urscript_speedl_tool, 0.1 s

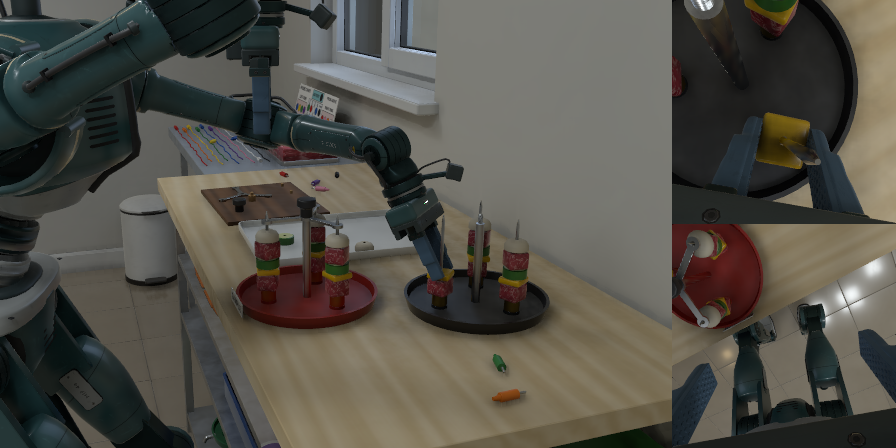R -98 166 1013, 0 100 0, 7 0 -100, 110. L 169 425 1128, 42 88 -20, -44 0 -90, 35. Base. Camera 499, 0 30 95, 100 0 0

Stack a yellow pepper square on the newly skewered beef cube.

speedl(in_tool([0.000, 0.000, 0.000, 0.00, 0.00, 0.00]), a=5) # right
rq_move(0) # right
speedl(in_tool([0.002, 0.001, -0.004, 0.00, 0.00, 0.00]), a=5) # left
rq_move(149) # left
set_base([0.000, 0.000, 0.00])
